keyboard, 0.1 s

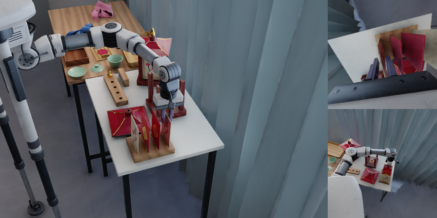R 21 949 1096, -4 100 -2, -94 -4 -34, 20. Camera 1090, 1 63 77, 100 -1 0

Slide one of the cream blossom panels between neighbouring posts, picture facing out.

> f1 x20
